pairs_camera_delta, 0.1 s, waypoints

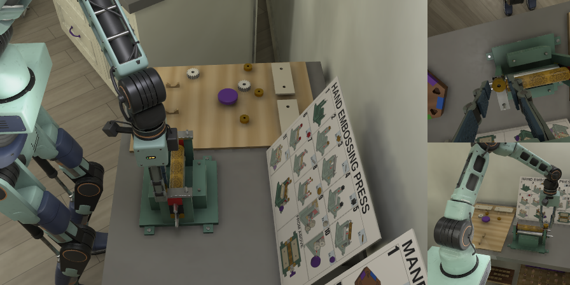R -116 93 1101, 4 66 75, -6 -75 66, 36. Base. Camera 1046, -3 -65 -76

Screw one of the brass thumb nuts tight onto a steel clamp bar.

position x=+0 y=+0 z=+0 rotation rx=-1.3 ry=-28.2 rz=-32.3 | base forward=-1 left=+0 turn_left=+0.0
